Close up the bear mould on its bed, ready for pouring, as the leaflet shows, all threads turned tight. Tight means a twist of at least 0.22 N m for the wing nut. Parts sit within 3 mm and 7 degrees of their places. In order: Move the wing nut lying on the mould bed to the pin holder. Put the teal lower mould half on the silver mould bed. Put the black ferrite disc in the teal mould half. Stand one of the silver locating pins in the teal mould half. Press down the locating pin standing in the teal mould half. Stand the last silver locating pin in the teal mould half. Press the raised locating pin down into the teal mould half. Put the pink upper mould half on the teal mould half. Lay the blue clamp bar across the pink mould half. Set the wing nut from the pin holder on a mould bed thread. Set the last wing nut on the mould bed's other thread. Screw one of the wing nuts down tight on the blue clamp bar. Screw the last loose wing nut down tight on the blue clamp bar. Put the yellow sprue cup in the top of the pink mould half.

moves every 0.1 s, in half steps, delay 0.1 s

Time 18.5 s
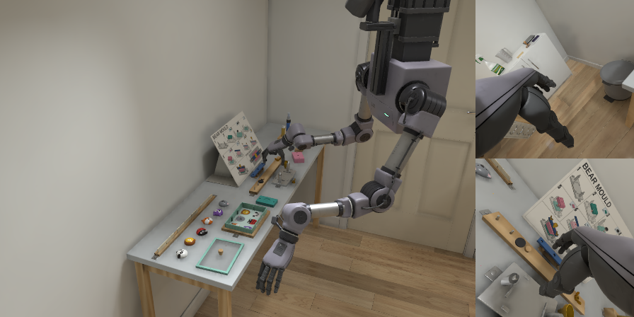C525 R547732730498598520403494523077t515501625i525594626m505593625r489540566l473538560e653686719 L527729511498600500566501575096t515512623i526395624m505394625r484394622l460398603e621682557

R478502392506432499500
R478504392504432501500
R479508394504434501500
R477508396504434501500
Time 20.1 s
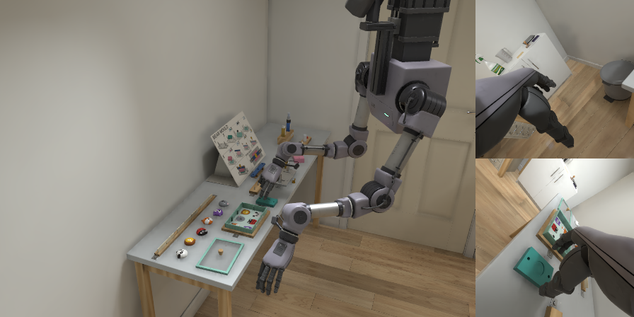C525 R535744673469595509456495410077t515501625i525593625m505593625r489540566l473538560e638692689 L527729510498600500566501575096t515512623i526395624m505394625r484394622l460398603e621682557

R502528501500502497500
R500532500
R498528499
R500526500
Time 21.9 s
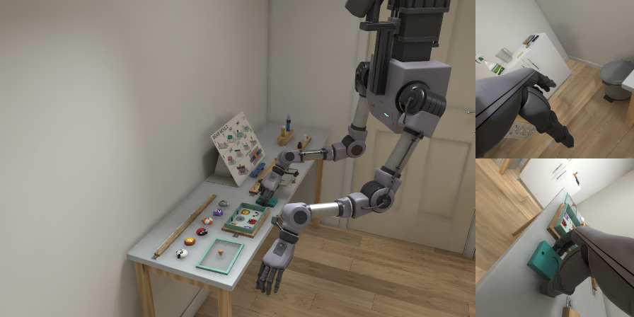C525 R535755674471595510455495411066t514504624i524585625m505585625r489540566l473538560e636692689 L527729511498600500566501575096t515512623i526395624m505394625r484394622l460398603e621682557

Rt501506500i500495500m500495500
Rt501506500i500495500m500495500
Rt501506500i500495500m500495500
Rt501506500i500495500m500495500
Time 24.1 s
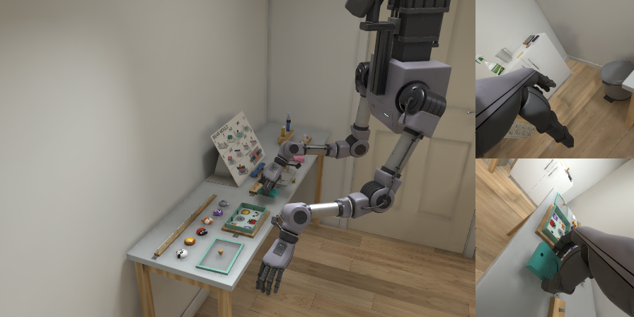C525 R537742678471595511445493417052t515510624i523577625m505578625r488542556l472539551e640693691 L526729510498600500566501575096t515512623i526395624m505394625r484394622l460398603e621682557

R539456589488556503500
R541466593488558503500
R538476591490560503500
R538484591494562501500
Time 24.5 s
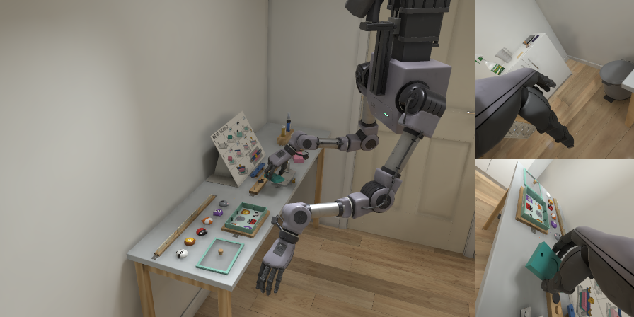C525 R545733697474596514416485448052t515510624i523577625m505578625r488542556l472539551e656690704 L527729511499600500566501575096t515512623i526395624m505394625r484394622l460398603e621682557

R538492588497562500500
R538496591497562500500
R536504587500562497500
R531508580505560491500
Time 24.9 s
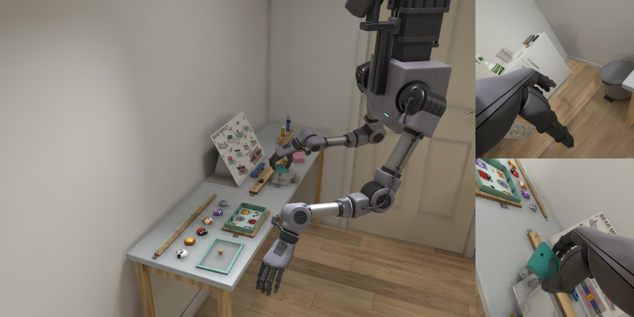C525 R554731717482596520402484491052t515510624i523577625m505578625r488542556l472539551e666686714 L527729510499600500566501575096t515512623i526395624m505394625r484394622l460398603e621682557

R527516572508560486500
R525524565511558483500
R519536550508548483500
R507548526506530489500
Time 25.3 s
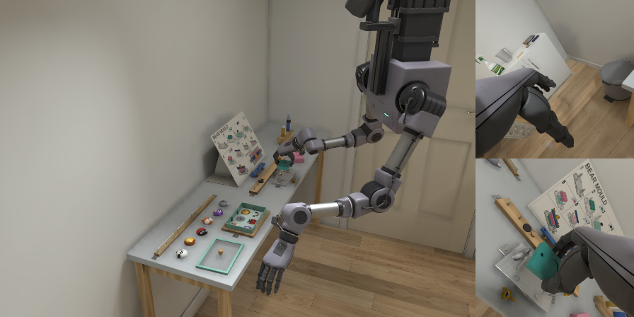C525 R561735732502596528406493532052t515510624i523577625m505578625r488542556l472539551e665685715 L527729510498600500566501575096t515512623i526395624m505394625r484394622l460398603e621682557

R504552511505514494500
R503542500502504497500
R500526500
R499510502500500500500
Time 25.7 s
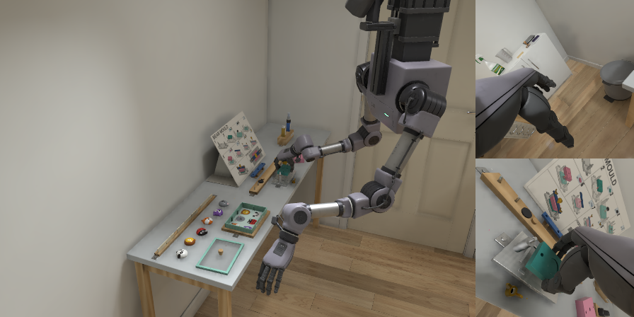C525 R562745734509595530409496541052t515510624i523577625m505578625r488542556l472539551e661688711 L527729510498600500566501575096t515512623i526395624m505394625r484394622l460398603e621682557

R500502500
hold
hold
R499506502
R498514503
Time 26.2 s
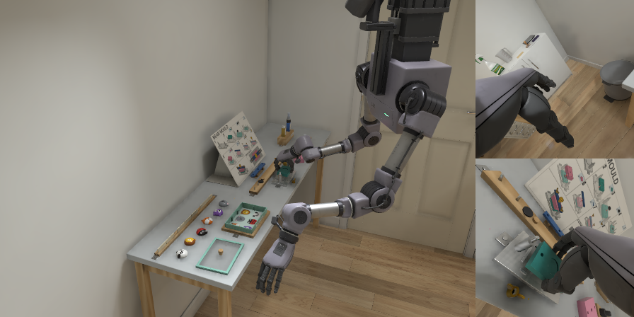C525 R562745735509595530409496541052t515510624i523577625m505578625r488542556l472539551e660688710 L527729510498600500566501575096t515512623i526395624m505394625r484394622l460398603e621682557

R498516503498500499500
R496516502
R496514502
R499514502500498500500
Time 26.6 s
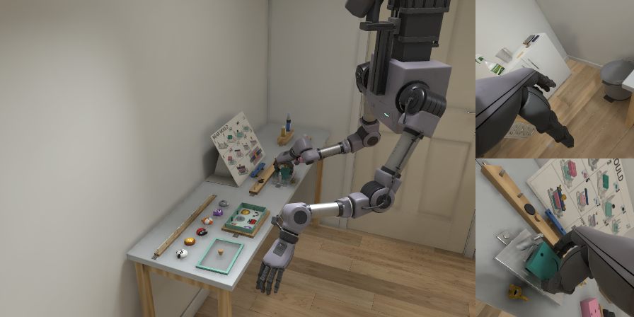C525 R561749735510595529409497541052t515510624i523577625m505578625r488542556l472539551e659688710 L527729510498600500566501575096t515512623i526395624m505394625r484394622l460398603e621682557

R500514500
R500512500
hold
R501502498
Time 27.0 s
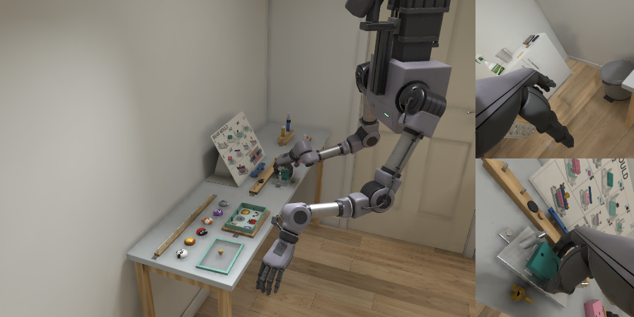C525 R561752735509595529409497541052t515510624i523577625m505578625r488542556l472539551e658689710 L527729511498600500566501575096t515512623i526395624m505394625r484394622l460398603e621682557

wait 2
Rt501512499i500494499m500495499
Rt500499500i500499500m500499500
Ri500501500m500501500
hold
Rt500499500i500501500m500501500
Ri500501500m500501500
R500502500t500495500i501506500m500505500
Rt500494500i501512500m500510500r500499505l500499504
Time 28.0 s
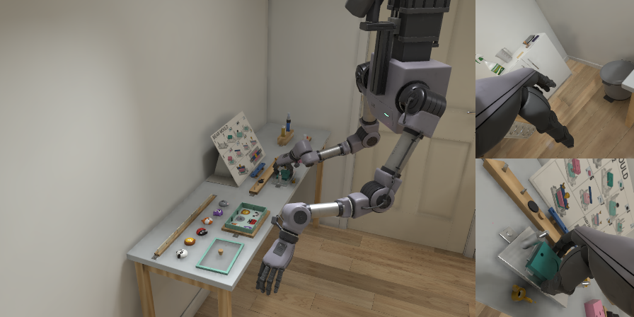C525 R561752735509595529409496541057t514507624i523579625m505580625r488542556l472539551e659689709 L527729511498600500566501575096t515512623i526395624m505394625r484394622l460398603e621682557

Rt500494500i501516500m500510500r500498506
Rt500498500i501514500r500498507l500499505
Ri500503500r500499505l500499505
Rt501501500i500497500r500500504
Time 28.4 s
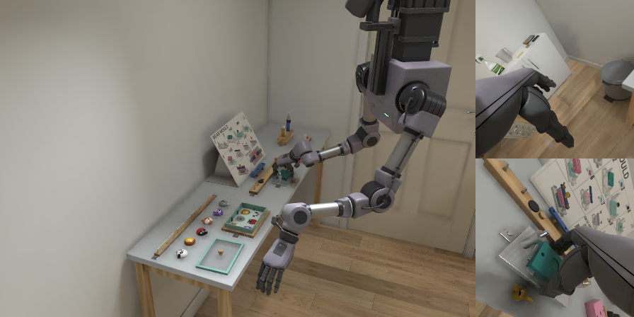C525 R561752735509595529409497541076t514501624i525594625m505590625r489540562l473538555e659689709 L527729510498600500566501575096t515512623i526395624m505394625r484394622l460398603e621682557

hold
Rl500500501
Ri500499500
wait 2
R500492500
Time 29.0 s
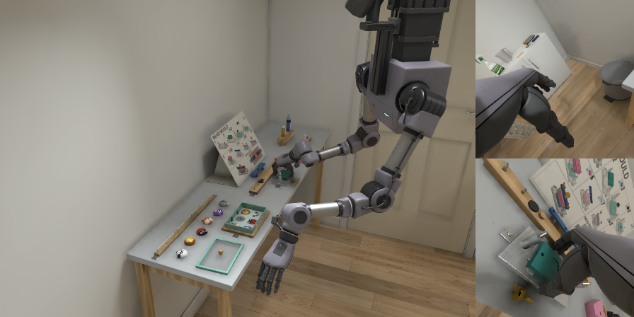C525 R561752735509595529409497541073t515502624i525591625m505591625r489540566l473538559e659689710 L527729510498600500566501575096t515512623i526395624m505394625r484394622l460398603e621682557

R500482500
R500474500
R500470500
R500472500
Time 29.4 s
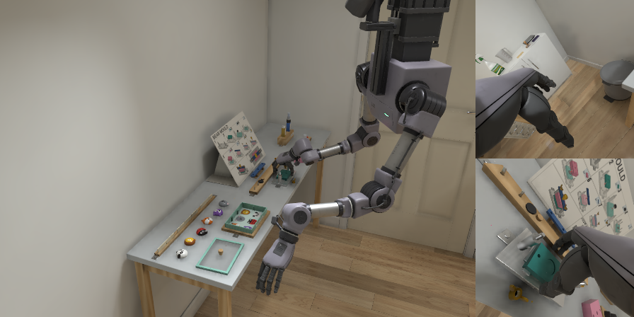C525 R561749735509595529409497541073t515502624i525591625m505591625r489540566l473538559e659688710 L527729510498600500566501575096t515512623i526395624m505394625r484394622l460398603e621682557

R500478500
hold
hold
R500500500
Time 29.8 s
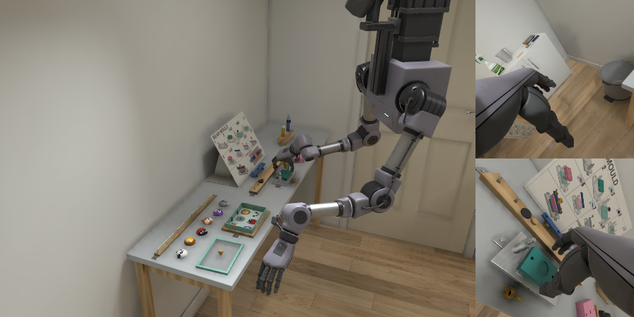C525 R561744735509595529409497541073t515502624i525591625m505591625r489540566l473538559e660688712 L527729511498600500566501575096t515512623i526395624m505394625r484394622l460398603e621682557

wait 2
Rt500499500i500502500m500495499
Rt500494501i501506501m500478491
Rt500489500i501511500m500458470
Rt500488498i501511499m500460455
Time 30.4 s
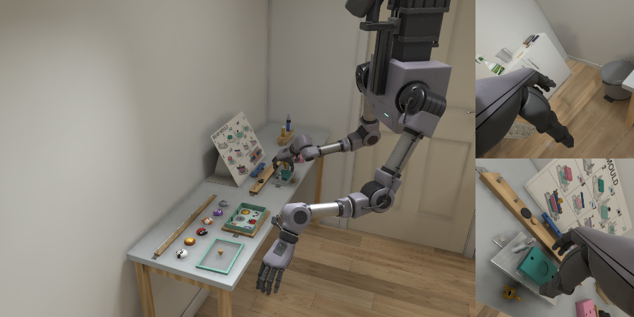C525 R561744735509595529409497541073t515500625i525594626m505583623r489540566l473538559e660688712 L527729510498600500566501575096t515512623i526395624m505394625r484394622l460398603e621682557

Rt500492498
hold
Rm500498493
Rt500499500m500500495
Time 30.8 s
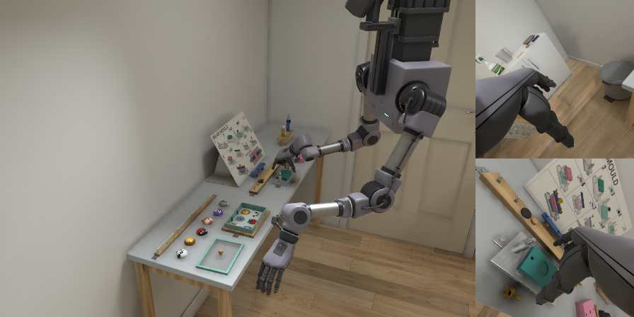C525 R561744735509595529409497541070t515489623i526604625m505543579r489540566l473538559e660688712 L527729510498600500566501575096t515512623i526395624m505394625r484394622l460398603e621682557

hold
hold
hold
R496486499t500502501i499495501
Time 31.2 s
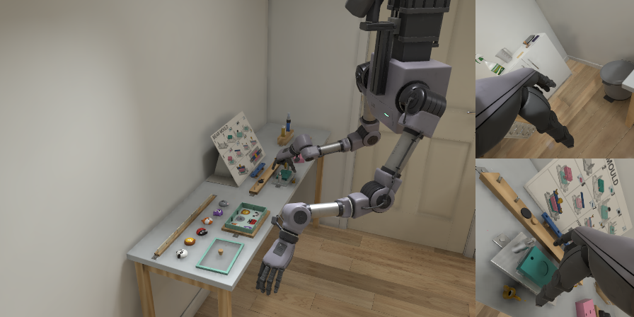C525 R561744735509595529409497541071t515488623i526605625m505543574r489540566l473538559e660688712 L527729510498600500566501575096t515512623i526395624m505394625r484394622l460398603e621682557

R487474495496500502500t500505501i499492501
R461464482489498504500t500508502i499490501
R435462469482494506500t500510501i499490500
R410474460477494510500t500511500i499490495
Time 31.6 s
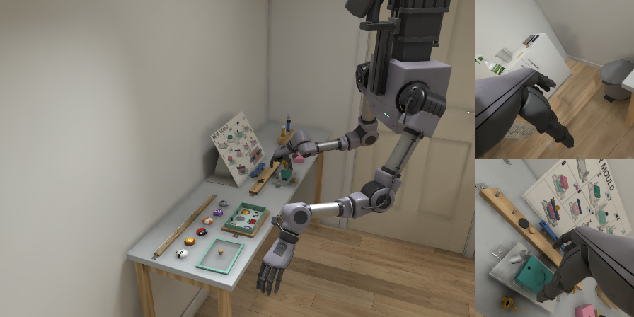C525 R555738732507597524408497540060t515494624i525595626m505543574r489540566l473538559e657688712 L527730511499600500566501575096t515512623i526395624m505394625r484394622l460398603e621682557

R399496457473494512500t500511496i499489490
R408520458474494510500t500509493i499490487
R426536465479494507500t500509488i499491488
R453538479488496506500t500509487i500496493
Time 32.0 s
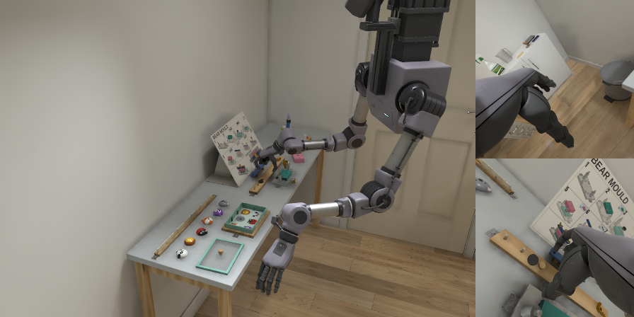C525 R535739723499600506407497536039t515508620i524580614m505543574r489540566l473538559e641690709 L526729510498600500566501575096t515512623i526395624m505394625r484394622l460398603e621682557

R476532489493498505500t500509490i500496497
R492520497t500502501i500497499m500500499
Rt500500499i500499500m500500499
R500500500500500500500t500502499i500499500m500500501
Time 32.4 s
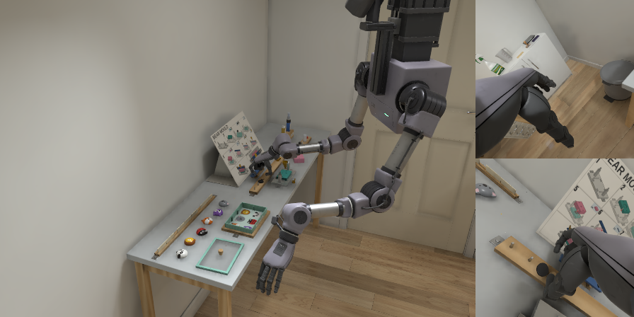C525 R530745720497600501406496535028t515516611i523575609m505544574r489540566l473538559e635690706 L527729511498600500566501575096t515512623i526395624m505394625r484394622l460398603e621682557

Rt501503498i500496499m500500499r500500499
R502502501t500499498i500499500m500500501r500500501
R500512500t500498500r500500501
R501524498t500503498i500497499m500500499r500500499l500500499
R501532498498500499500t500502499i500501500m500501500r500500499l500500501
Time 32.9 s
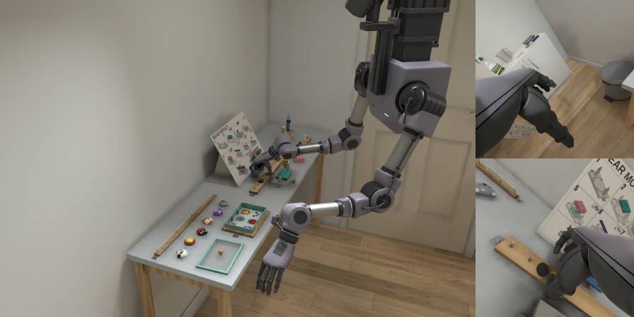C525 R530746720497600501406497535027t516516609i523573609m505543574r489540566l473538559e635690706 L527729511498600500566501575096t515512623i526395624m505394625r484394622l460398603e621682557

R501534498t500502500m500501500
R500530500m500500501r500500501l500500501
R500524500
R500518500
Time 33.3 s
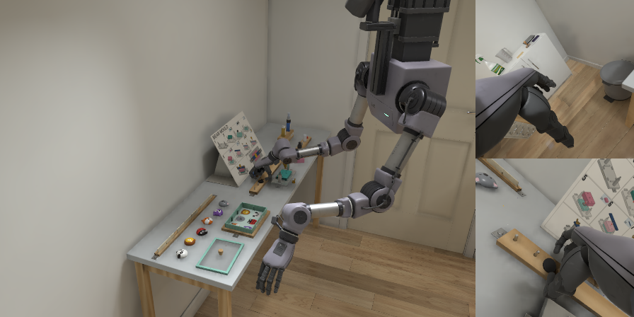C525 R530753720497600501406497535025t516518608i523574609m505544574r489540566l473538560e634690704 L527729510498600500566501575096t515512623i526395624m505394625r484394622l460398603e621682557

R500516500
hold
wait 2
Rt500505500i500497500
Rt500506500i500495500
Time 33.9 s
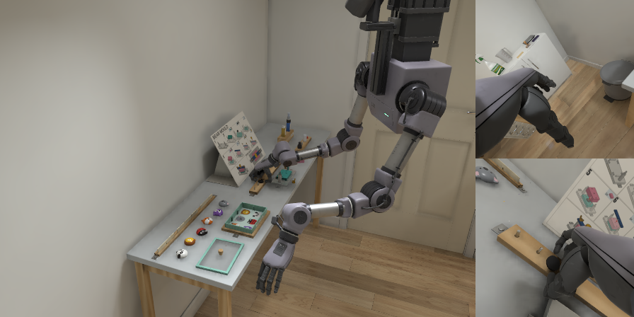C525 R530755720497600501406497535025t515518608i523574609m505544575r489540566l473538560e633690703 L527730511498600500566501575096t515512623i526395624m505394625r484394622l460398603e621682557

hold
Ri499496500
R499504502i499496500
Ri499496500
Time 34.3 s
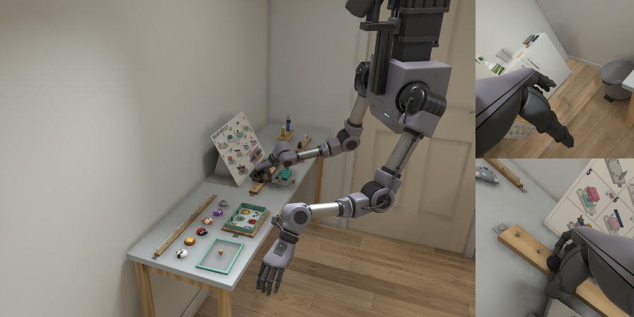C525 R530756720498600501406498535022t515520608i523569609m505544575r489540566l473538560e633690703 L527730510499600500566501575096t515512623i526395624m505394625r484394622l460398603e621682557

Rt500500501i499496500
Ri499496501
Ri499496501
Ri499495500
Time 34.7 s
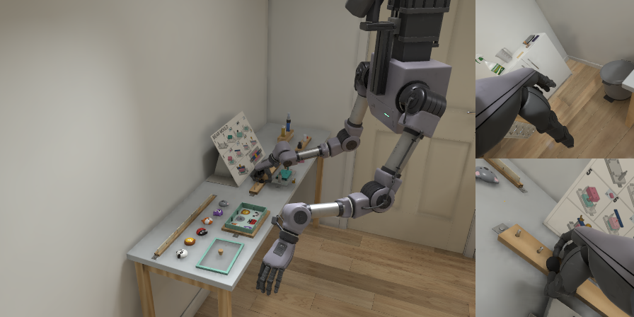C525 R530755720498600501406498535019t515520608i522564609m505544575r489540566l473538560e633690703 L527730510499600500566501575096t515512623i526395624m505394625r484394622l460398603e621682557

Ri499495500
Ri499495500
Rt500503500i500499499
Rt501505499i500498498m500500498r500500498l500500498
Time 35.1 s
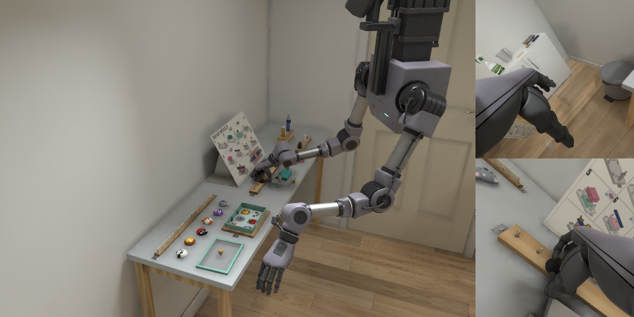C525 R530755720497600501406497535017t515519608i522559610m505544575r489540566l473538560e633690703 L527729511498600500566501575096t515512623i526395624m505394625r484394622l460398603e621682557

Rt501507499i500497498m500500497r500500497
Ri500496498m500500497l500500497
Ri499494497m500500497r500500497
Rt500503499m500500497r500500497l500500498
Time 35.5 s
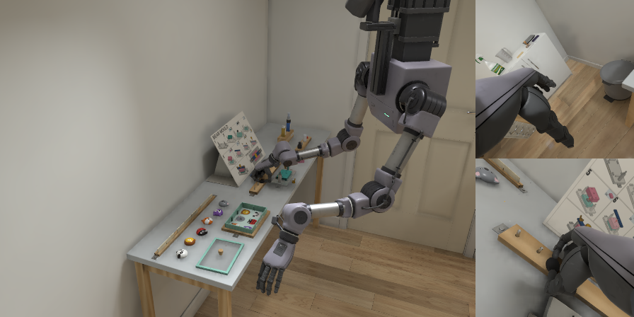C525 R530755720497600500406497534014t516524608i522562610m505544572r489540563l473538557e633690703 L527730511498600500566501575096t515512623i526395624m505394625r484394622l460398603e621682557

Rt500502499m500500497l500500498
Rm500500497r500500497l500500498
hold
R503500500m500500497r500501497l500501498
R503488500
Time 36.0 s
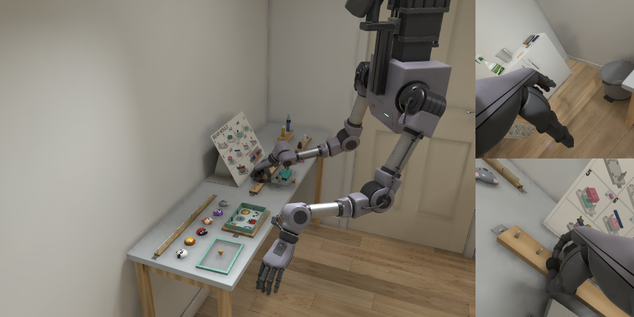C525 R530755720497600501406497534014t516524608i522562610m505544568r489540560l473538555e633690703 L527729511498600500566501575096t515512623i526395624m505394625r484394622l460398603e621682557

R503468502m500500497r500501498l500501498
R503446502
R524440514m500501498r500501498l500501498
R562448534
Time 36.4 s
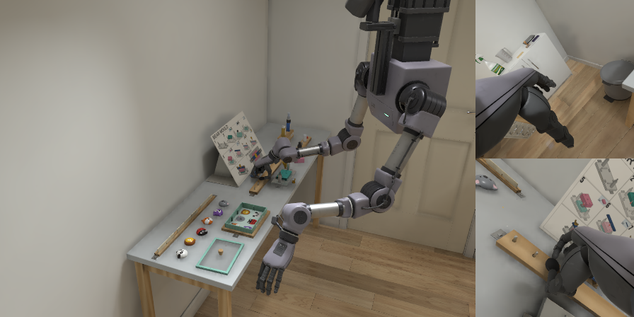C525 R530749720497600501406497535013t516524609i522561610m505544564r488541557l473539553e635690705 L527729510498600500566501575096t515512623i526395624m505394625r484394622l460398603e621682557

R596464550
R609482555
R603506553
R591528549
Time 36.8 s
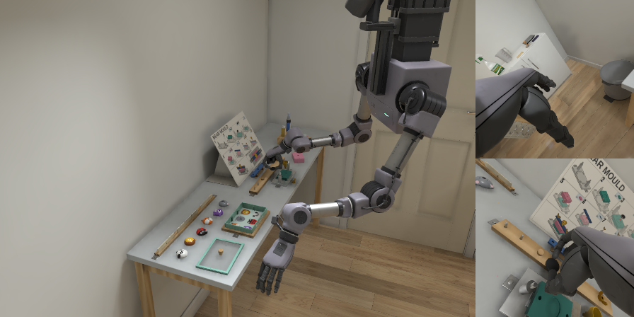C525 R548740729497600501406497535014t516524609i522561610m505545563r488542556l472539551e654685721 L527730511499600500566501575096t515512623i526395624m505394625r484394622l460398603e621682557

R562538531
R530540513
R506530502
hold
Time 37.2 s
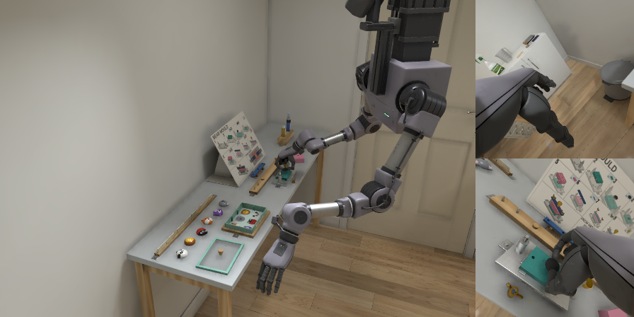C525 R562747737497600501406497535014t516524609i522561610m505545563r488542556l472539551e666679729 L527730511499600500566501575096t515512623i526395624m505394625r484394622l460398603e621682557

hold
hold
hold
R496506499
